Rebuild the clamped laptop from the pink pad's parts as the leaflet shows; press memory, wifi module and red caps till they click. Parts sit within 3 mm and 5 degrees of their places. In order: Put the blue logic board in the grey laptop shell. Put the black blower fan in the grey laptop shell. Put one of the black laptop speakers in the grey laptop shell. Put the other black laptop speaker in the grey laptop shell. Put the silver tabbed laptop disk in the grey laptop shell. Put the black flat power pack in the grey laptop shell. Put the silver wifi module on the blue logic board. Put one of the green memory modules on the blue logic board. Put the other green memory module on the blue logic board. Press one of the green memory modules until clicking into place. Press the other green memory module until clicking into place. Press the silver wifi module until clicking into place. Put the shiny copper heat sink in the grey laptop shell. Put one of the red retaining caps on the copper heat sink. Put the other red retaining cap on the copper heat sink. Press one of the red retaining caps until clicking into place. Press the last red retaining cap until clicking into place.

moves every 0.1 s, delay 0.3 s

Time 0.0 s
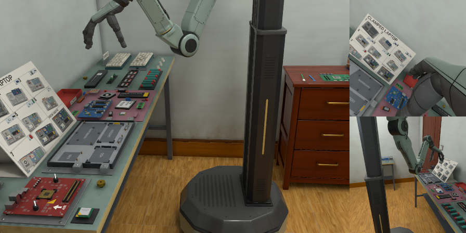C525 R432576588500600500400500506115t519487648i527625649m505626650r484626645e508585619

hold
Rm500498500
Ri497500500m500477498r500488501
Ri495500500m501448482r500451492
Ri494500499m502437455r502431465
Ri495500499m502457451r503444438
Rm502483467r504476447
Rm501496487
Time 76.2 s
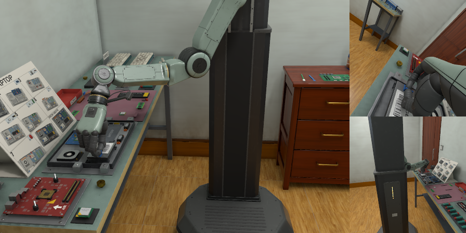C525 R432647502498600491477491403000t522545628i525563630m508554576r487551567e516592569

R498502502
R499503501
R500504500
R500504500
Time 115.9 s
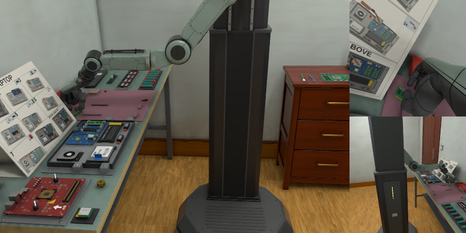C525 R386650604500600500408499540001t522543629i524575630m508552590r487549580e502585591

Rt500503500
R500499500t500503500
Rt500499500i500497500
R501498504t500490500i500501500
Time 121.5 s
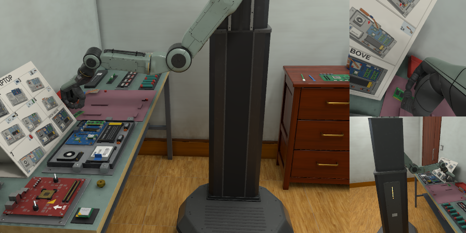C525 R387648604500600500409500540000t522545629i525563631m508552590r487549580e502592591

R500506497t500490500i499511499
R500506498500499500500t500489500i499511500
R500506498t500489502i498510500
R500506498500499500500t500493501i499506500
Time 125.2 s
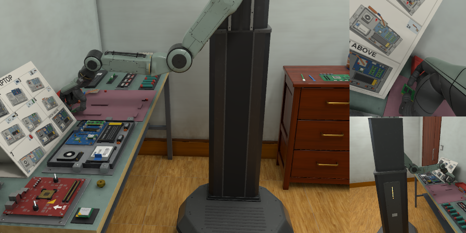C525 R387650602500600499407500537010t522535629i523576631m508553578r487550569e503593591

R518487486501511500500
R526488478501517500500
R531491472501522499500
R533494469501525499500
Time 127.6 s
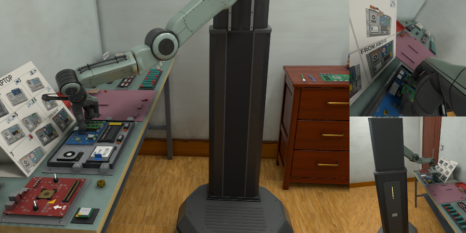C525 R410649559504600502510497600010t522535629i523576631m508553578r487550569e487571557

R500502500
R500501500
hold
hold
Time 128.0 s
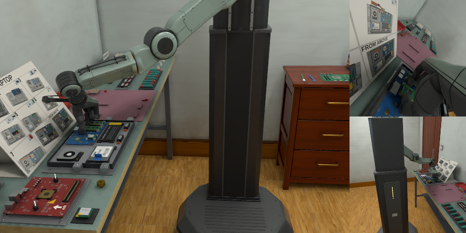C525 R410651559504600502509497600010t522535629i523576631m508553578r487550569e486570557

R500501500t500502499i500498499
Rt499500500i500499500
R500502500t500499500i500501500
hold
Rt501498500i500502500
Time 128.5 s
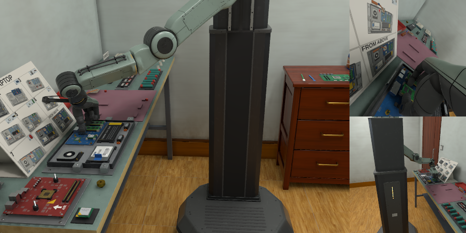C525 R410651559504600502509497600010t522535629i523576631m508553578r487550569e486569557

Rt501497501i500502500
R500500500t500493501i499505500m500500501r500500501
R500499500t500492502i499505500m500499505r500499505
R500494500t500495501m500500507r500499507
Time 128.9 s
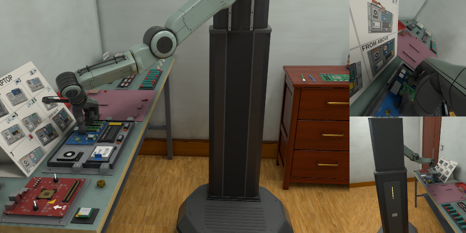C525 R410652559504600502509497600011t522535628i523577631m508553578r487550569e486569557

R500487500t500501500m500500507r500499507
R500480500i500500499m500500505r500499505
R501477500499500501500m500500504
R501478500499500502500
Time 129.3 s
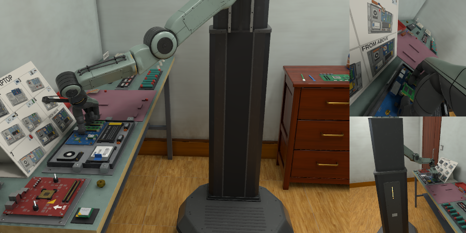C525 R410651559504600502509497600021t522527629i523583631m508552583r487549574e486570557

R502483501499500503500r500500501
R501490500499500502500
hold
hold
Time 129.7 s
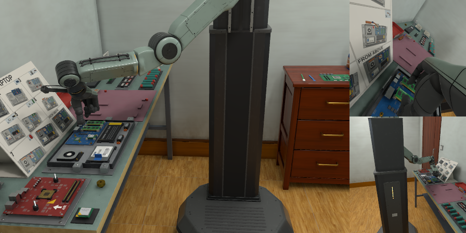C525 R410641559502600501509499600019t522530629i523583630m508552589r487548579e490575559

R500500500
Ri500501501
Rt516508503i499511505m499500507r500500501
Rt543528500i500536510m498513537r500499518
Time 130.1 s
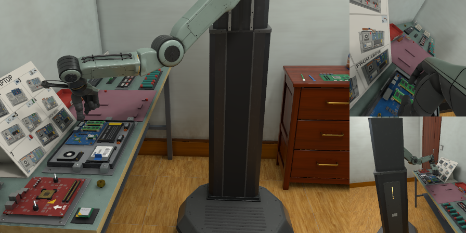C525 R410639559500600500509500600019t522530629i523583630m508552589r487548580e492577559

Rt555551486i503565500m497564559r496530556
Rt540565469i509569482m498616531r492592555
Rt504566460i510546477m500611489r492615517
Rt492543469i509520485m501562471r495589476
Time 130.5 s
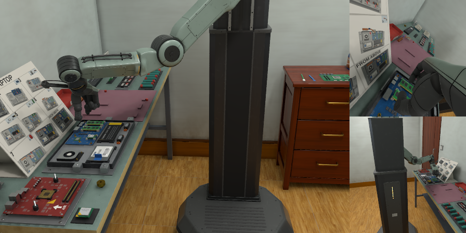C525 R410639559500600500509500600017t543539633i522599638m507553605r487547585e492577559

Rt488520486i504504496m501513490r499528484
R500500500t494503500i498489511m500490508r500505496
Rt495485511i489454531m499442525r501476515
Rt488467516i489417532m500393500r505417514
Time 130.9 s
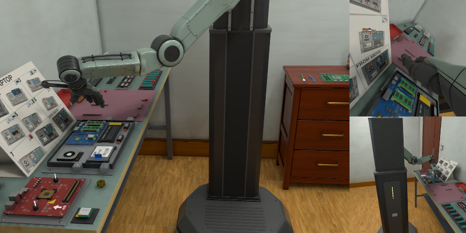C525 R410639559500600500509500600040t581612596i531668620m505673632r478651635e492577559

Rt475453510i495412517m502397459r508390472
Rt461447495i500438500m503442441r507419441
Rt472464493r504471448
Rt484481494
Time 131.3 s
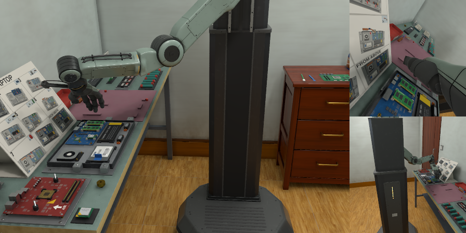C525 R410639559500600500509500600000t567606602i523622650m505611649r480628642e491577559

Rt493497497i501493498m500499497r500500494
R502500500t497498498i500496499r500500497
R509502497t498499499i500497499
R515505494
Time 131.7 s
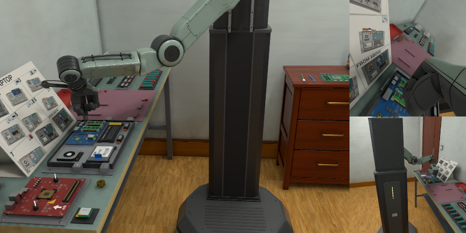C525 R410639559500600500509500600000t531555598i523562650m508553591r487548582e491577559

R513511495
R507517497
R503517499499500500500
R501513500
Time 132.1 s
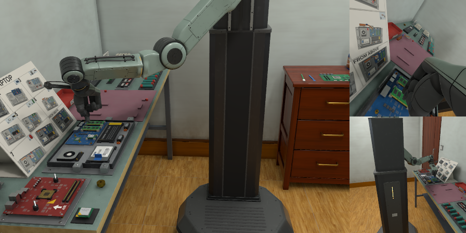C525 R414640558500600500509500600000t527553596i523558649m508552590r487548580e495580559

R500511500
R500513500
R500517499i500502501
R500520499
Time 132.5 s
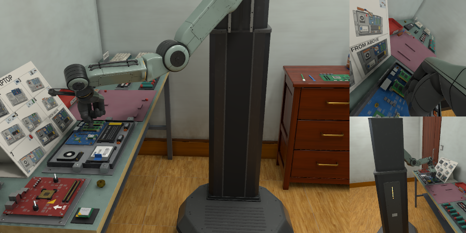C525 R415646557500600500509500600000t527553596i523557649m508552590r487548580e496582559

R500522499i499504501
R499523498
Ri499503501
hold
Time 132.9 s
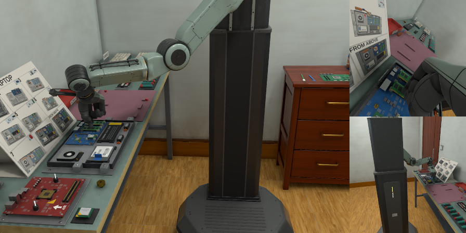C525 R416646557498600500510500600000t527553597i524555648m508552590r487548580e496581559

hold
R499517497
R499512497i499505502
R499504497i499505502
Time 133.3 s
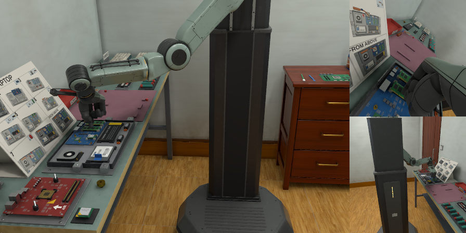C525 R416646558498600500510500599000t527553596i524554648m508552590r487548580e496582559

R499496499i499506502
R501492506i499506502
R502489514500500500500i500502501
R503493522i500498499
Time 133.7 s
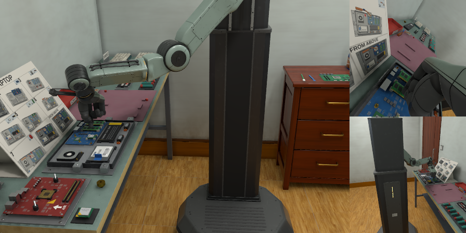C525 R416646557499600500510500600000t527553596i523556648m508552590r487548580e496582559

R503498524i500496499
R502504520
R501507513i500499500
R501509507
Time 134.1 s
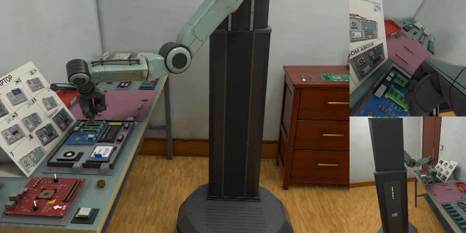C525 R416643561500600500509500600000t527553596i523561650m508552590r487548580e498585562

R501511502
R500511500
R500514499
R500517499
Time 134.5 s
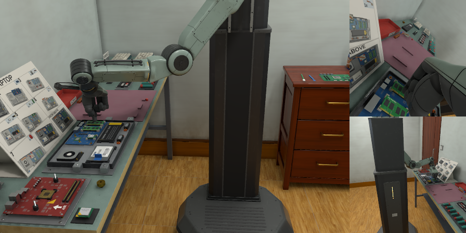C525 R417645568500600499509501600000t527553596i523558649m508552590r487548580e500588566

R500520498
R499522498
R499523498i499503501
R499524497i499504501
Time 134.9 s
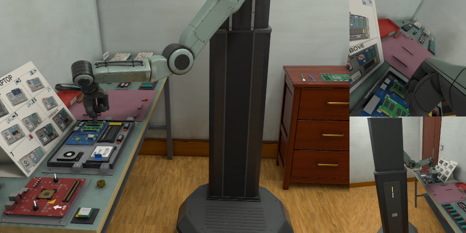C525 R417646569499600500510500600000t527553596i523556648m508552590r487548580e500587566

Ri499505502
hold
hold
R499518497i499506502
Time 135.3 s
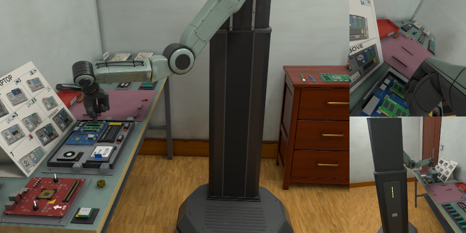C525 R417646569498600501510500599000t527552597i524555648m508552590r487548580e500587566

R499512497i499506502
R499504497
R500496497i499506502
R501490490
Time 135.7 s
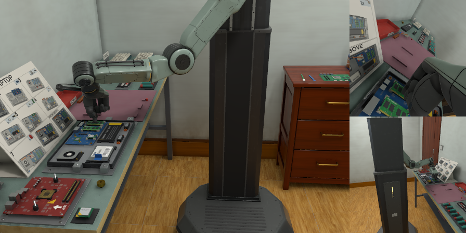C525 R417646569498600501510500599000t527553596i524555648m508552590r487548580e500588566

R503485480i500499500
R504488466i501497499
R505494455i501497499
R505499452
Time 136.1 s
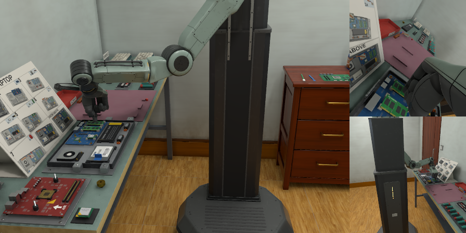C525 R417645568500600500510500600000t527553596i523561650m508552590r487548580e500588565

R505503456i500499500
R504508468
R503511481
R501512491
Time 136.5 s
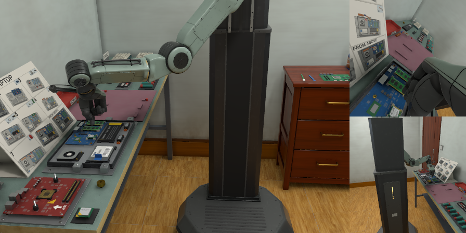C525 R419641549500600500509500600000t527553596i523558649m508552590r487548580e498582556

R500512497
R500511500
R500513500
R500516499
